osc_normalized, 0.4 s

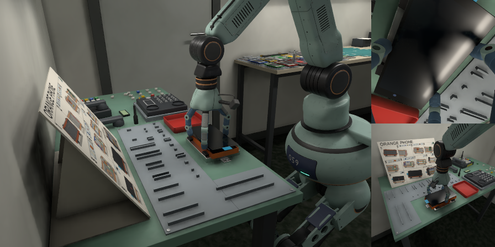R 411 -2 43, 1 0 -100, 100 1 1, 103, tips 0 -64 147, 48 31 148, -48 31 148. Base. Camera 739 673 394, -34 -86 -38, -92 38 -4

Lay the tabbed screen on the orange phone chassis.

[-0.004, 0.006, -0.036, -0.004, 0.027, 0.000, -0.24, 0.000, 0.000, 0.000, 0.000, 0.000, 0.000, 0.000, 0.000, 0.000, 0.000, 0.000, 0.000]
